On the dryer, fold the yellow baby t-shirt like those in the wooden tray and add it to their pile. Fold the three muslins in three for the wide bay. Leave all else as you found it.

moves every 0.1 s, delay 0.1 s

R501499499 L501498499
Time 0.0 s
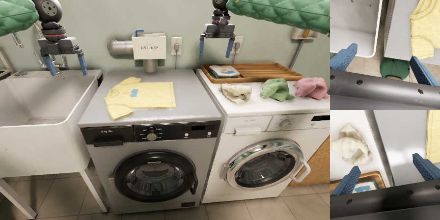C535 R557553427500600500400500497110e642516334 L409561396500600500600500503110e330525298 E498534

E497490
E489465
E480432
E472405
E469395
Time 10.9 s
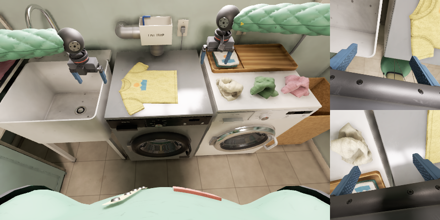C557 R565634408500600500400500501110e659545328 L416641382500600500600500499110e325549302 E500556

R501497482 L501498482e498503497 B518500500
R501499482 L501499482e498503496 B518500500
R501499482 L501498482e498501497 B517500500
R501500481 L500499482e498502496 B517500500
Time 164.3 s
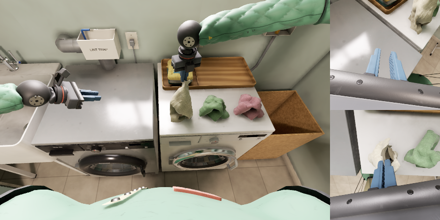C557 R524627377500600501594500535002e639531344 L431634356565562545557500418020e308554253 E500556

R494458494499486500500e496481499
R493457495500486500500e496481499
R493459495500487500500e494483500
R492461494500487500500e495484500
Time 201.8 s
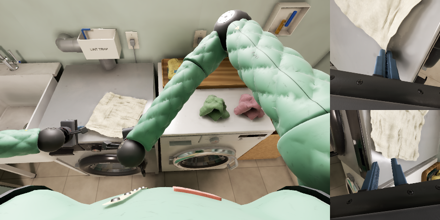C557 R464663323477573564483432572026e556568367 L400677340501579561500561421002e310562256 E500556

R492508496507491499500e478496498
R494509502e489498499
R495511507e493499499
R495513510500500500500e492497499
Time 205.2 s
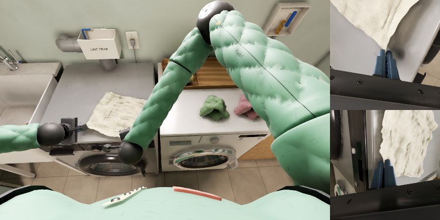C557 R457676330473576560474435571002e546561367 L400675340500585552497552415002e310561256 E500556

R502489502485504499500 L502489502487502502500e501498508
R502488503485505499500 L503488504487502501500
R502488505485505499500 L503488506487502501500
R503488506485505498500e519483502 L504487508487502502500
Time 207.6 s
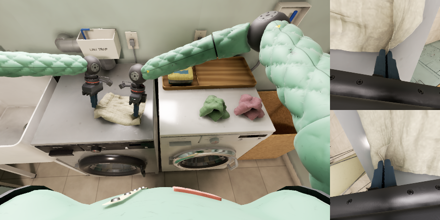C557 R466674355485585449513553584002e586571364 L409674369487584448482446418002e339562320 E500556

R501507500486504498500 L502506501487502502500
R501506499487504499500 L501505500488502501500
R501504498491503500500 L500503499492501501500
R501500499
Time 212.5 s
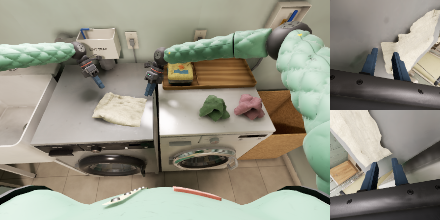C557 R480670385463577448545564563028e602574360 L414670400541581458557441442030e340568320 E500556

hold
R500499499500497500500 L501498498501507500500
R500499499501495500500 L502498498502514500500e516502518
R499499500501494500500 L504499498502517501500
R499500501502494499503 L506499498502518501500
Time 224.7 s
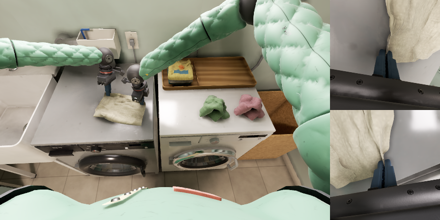C557 R471679379500600500525500597002e572546367 L422677392491593464477463410002e349564330 E500556

R500487493505500499500 L500486493511500497500e486493487
R499487492507500498500 L499486491512500497500e485494485
R499487490508500498500 L498486489512500497500e483494482
R498487488508500498500 L497487487511500497500
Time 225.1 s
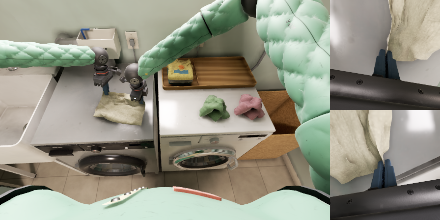C557 R470674376502600507524492597002e569539367 L421672389495598480476479405002e340559321 E500556

R498488486507500498500 L497488485511500497500
R498490484507500498500e482490499 L497490483511500498500
R498491483508500498500 L496491481511500498500
R497492482508500498500 L496493480511500497500
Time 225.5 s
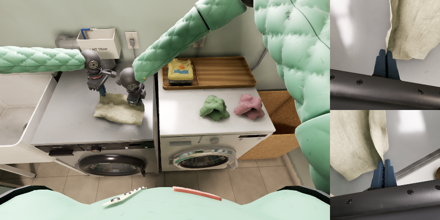C557 R470670372504599517524483596002e565534367 L420668385498600494476494403002e334558314 E500556

R497494481507500498500 L495495479511500497500
R497497480507500498500 L496497478511500497500
R498499481508500498500 L496499478511500497500
R497501481508500498500 L497501480511500497500e488504476
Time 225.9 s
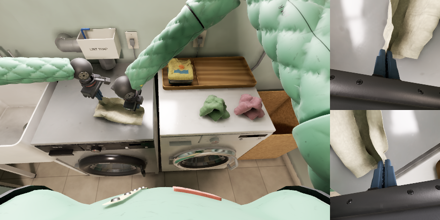C557 R468668364507596529523471593002e555531366 L418666375503599512476513404002e324558297 E500556

R497502483507500498500 L497503481511500498500e490503479
R497504483507500498500 L497505482511500498500
R498505485508500498500e483517500 L497507483511500497500
R499506487508500498500e488525501 L497507486512500497500
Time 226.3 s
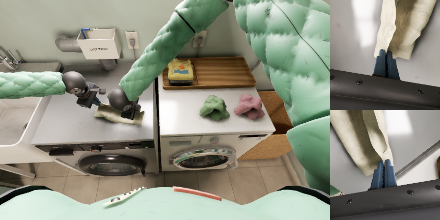C557 R466669357510592539522460589002e547534366 L416668368507596528477528407002e319560287 E500556

R500507489508500498500e493526502 L498508488511500497500
R500508491508500498500e491526501 L499509490511500497500
R499508493508500499500e490524500 L500509492511500498500
R499508495508500498500e491525500 L499509494512500498500
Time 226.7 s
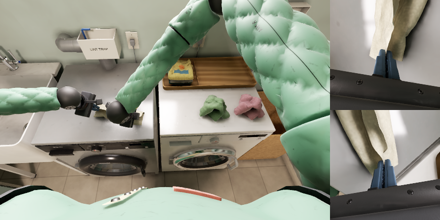C557 R466673353513587548521450584002e544543367 L415673364511590543478544413002e316564279 E500556

R500507495508500498500e492523500 L500508495512500497500
R501505497507500498500e493521499 L501506497511500497500e499506495
R501506498507500499500e494521499 L501506497511500497500e500510494
R501502499505500499500e496514499 L501502499e499508494
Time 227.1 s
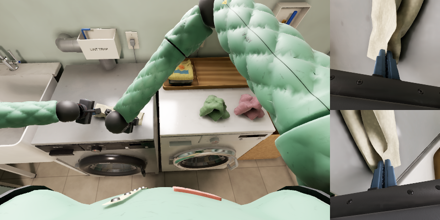C557 R466676352515581557519441578002e542551367 L415676363514581557480558421002e315567275 E500556

R501500499 Le500505498
L501498500501500500500
hold
hold
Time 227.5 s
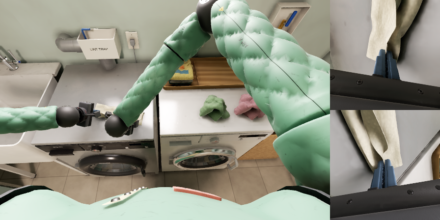C557 R466677352515579560519438577002e542553367 L414677363515579560481562424002e315568273 E500556

hold
hold
R501499499500500500516 L501498499500500500516
hold
hold
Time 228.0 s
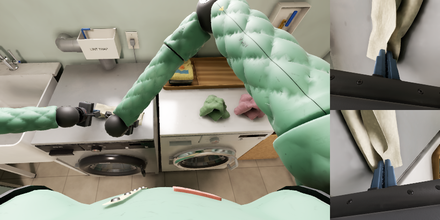C557 R466677352515579559519439577003e542553367 L414677363515579560481562424013e315568273 E500556

hold
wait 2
R500498498 L501499498
R500497496 L501498496500500501503
R500497494500500500504 L500497494500500501504
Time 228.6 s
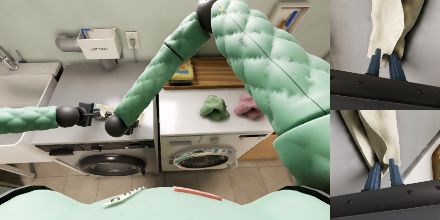C557 R465677352515579559519439577018e541553367 L414677363515579560481562424018e315568273 E500556

R499497492 L499496492
R499496490500500500506 L498496490
R499495489e501509500 L498496489
R498495488500500501505e504514500 L499495488500500500507
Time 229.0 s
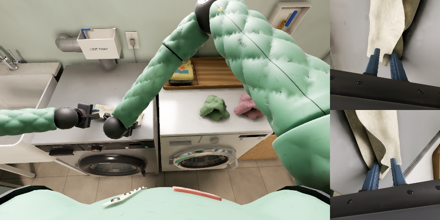C557 R465676349515579559519439577024e541554366 L414676360515579560481562424022e314567270 E500556

R498495488 L499494487
R498494487501500500506 L498493487500500500505
R498493486 L497494486
R497493486500500500505 L497493487500500500506
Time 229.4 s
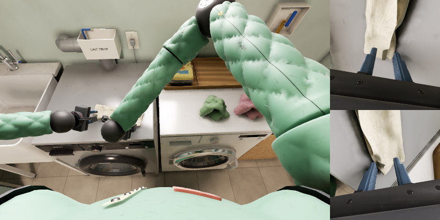C557 R463674344515579560519438576035e540556366 L412674355515579560481562424034e312565265 E500556

R499494490 L499494490
R500496494 L500496493
R501498497
hold
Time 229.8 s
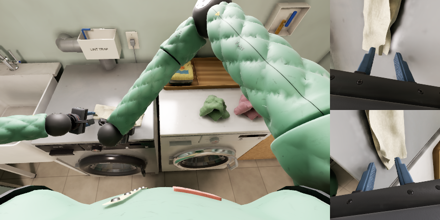C557 R463673341515579560519439577040e539556366 L412672352515579560481562424040e312564263 E500556

hold
hold
R499500500 L502500500
R498502501500500500503 L503503501500500500503
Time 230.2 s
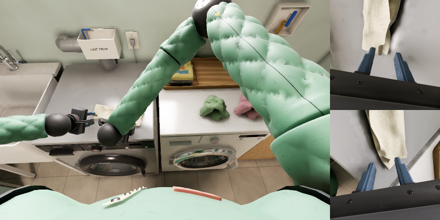C557 R463673341515579559519439577040e539556366 L412672351515579560481562424040e312564262 E500556

R496505503 L504506502
R495506505500500500504 L505507503500500500504
R495506505e499511499 L506506504
R497504505e505514500 L505504505
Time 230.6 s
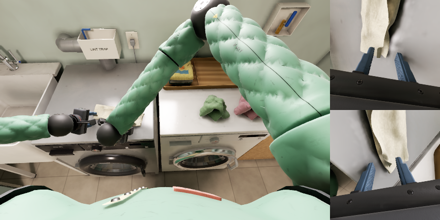C557 R461675343515579559519439577044e538559366 L413675353515579560481562424044e313567267 E500556

R499502505e508516500 L504501505
R501500506e511513501 L504499505
R502499506e509509501 L504499506
R503499507 L504499507
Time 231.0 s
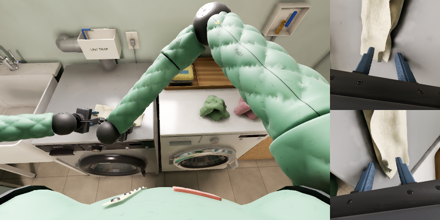C557 R460676346515579559519439577044e542564366 L414676355515579560481561423044e314568269 E500556

R503498507 L503499508
R503499508 L502499508
R503499506 L502499507501500500500
R503498505 L502499505
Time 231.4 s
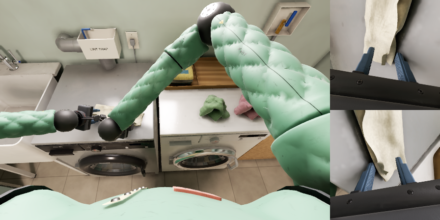C557 R461676348515579559519439577044e544563367 L415676358515579559481561423044e314568271 E500556

R503499504 L502499504
L502499503
hold
hold
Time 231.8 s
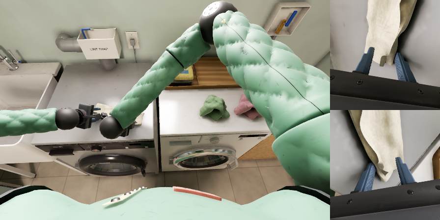C557 R461676350515579559519439577044e545562367 L415676360515579560481561424044e314568272 E500556

hold
R501500500494500502500 L502500500494500501500e504496513
R501502500488500503497 L502502501488500503497
R502503501485500504500 L502503501486500504500
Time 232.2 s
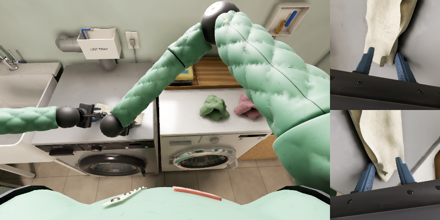C557 R462677351514584553520446581044e550563368 L416677361514584553480555419041e316567276 E500556

R502503500485500504496 L501503500485500504500
R501502499485500504500 L501503499485500504500
R500502498485500504500 L501503499485500504497
R500503499485500504500 L500503499485500504500
